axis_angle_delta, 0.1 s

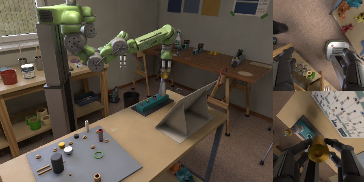R 627 -122 293, 0 -1 -100, 2 -100 1, 30, tips 19 -23 146, 18 23 146, -18 20 145, -18 -20 145. L 345 401 167, 0 0 -100, 0 -100 0, 126, tips 18 74 147, 18 -74 147, -18 -74 147, -18 74 147. Base. Camera 377 -1351 751, 5 90 -44, 100 -4 2

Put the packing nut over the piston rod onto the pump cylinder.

right position: 0.6 6.3 1.1; rotation: 0.05 0.01 1.00 9.5; gripper: 1.5; thumb: -0.1 1.9 -0.7; index: 0.1 -2.7 -1.2; middle: 0.1 -2.3 -1.0; ring: 0.1 2.2 -0.9
left position: 0.0 0.0 0.0
base: 0.0 0.0 0.0
